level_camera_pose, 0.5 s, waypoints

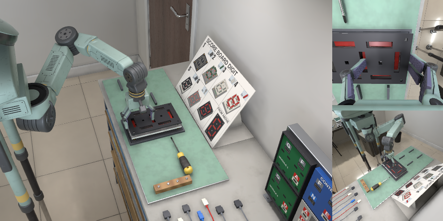R -109 1049 1092, 1 100 1, -94 1 -34, 101. Base. Camera 1115, 0 67 74, 100 0 0
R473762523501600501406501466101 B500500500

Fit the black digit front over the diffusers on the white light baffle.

R473764523501600501406501466095
